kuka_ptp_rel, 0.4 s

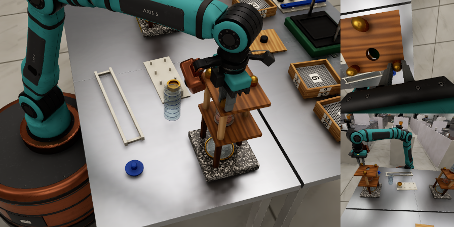R joints 67 17 71 0 92 128, 359 -704 316, 0 0 -100, -26 -96 0, 24. Base. Camera -143 -1150 1008, 39 54 -75, 81 -59 0

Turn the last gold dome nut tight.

PTP_REL {A1 0.00, A2 -0.02, A3 0.04, A4 0.00, A5 -0.04, A6 27.51}
GRIP(34.0)
